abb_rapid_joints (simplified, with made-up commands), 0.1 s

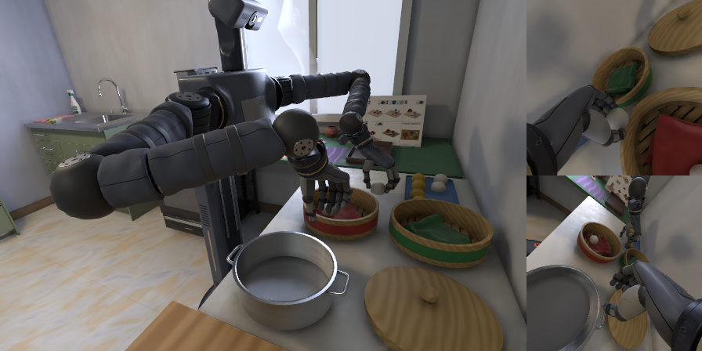R joints 71 70 -66 118 111 -70 -43, 416 -220 221, 0 0 -100, 8 100 0, 35, tips 15 22 124, 21 72 125, 4 72 125, -12 73 122, -28 74 109. L joints 93 51 -114 130 38 -68 90, 460 156 119, 0 0 -100, -100 10 0, 41, tips 15 -19 125, 21 -75 126, 4 -75 125, -12 -69 122, -28 -72 109. Torso joints 688. Base. Camera 609 -677 521, -54 75 -39, 83 55 -8
T_ROB_R: MoveAbsJ [70.7,70.5,-65.8,117.5,111.3,-70.0,-42.5], v10, fine, tool0;
T_ROB_R: g_MoveTo 34.8;
T_ROB_R: Set_thumb [14.7,22.0,124.2];
T_ROB_R: Set_index [21.2,71.7,125.0];
T_ROB_R: Set_middle [4.1,71.9,125.0];
T_ROB_R: Set_ring [-12.5,72.5,121.7];
T_ROB_R: Set_little [-28.0,74.2,109.3];
T_ROB_L: MoveAbsJ [92.7,50.9,-113.7,130.5,37.6,-67.5,89.6], v10, fine, tool0;
T_ROB_L: g_MoveTo 41.4;
T_ROB_L: Set_thumb [15.0,-18.9,124.8];
T_ROB_L: Set_index [20.6,-75.2,125.7];
T_ROB_L: Set_middle [4.1,-75.5,125.2];
T_ROB_L: Set_ring [-12.4,-69.4,121.8];
T_ROB_L: Set_little [-27.7,-71.5,109.1];
Set_torso [687.7];
Set_base [0.0,0.0,0.0];

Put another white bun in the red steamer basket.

T_ROB_R: MoveAbsJ [70.8,70.5,-65.7,117.5,111.5,-70.1,-42.5], v10, fine, tool0;
T_ROB_R: g_MoveTo 34.9;
T_ROB_R: Set_thumb [14.8,21.8,124.3];
T_ROB_R: Set_index [21.2,71.6,125.0];
T_ROB_R: Set_middle [4.1,71.7,124.9];
T_ROB_R: Set_ring [-12.4,71.9,121.6];
T_ROB_R: Set_little [-28.0,73.7,109.3];
T_ROB_L: MoveAbsJ [90.7,44.3,-112.4,134.3,36.1,-75.8,97.9], v300, fine, tool0;
T_ROB_L: g_MoveTo 37.7;
T_ROB_L: Set_thumb [15.1,-21.4,124.5];
T_ROB_L: Set_index [21.3,-72.5,125.3];
T_ROB_L: Set_middle [4.1,-75.6,124.8];
T_ROB_L: Set_little [-27.6,-71.4,109.1];
Set_torso [686.2];
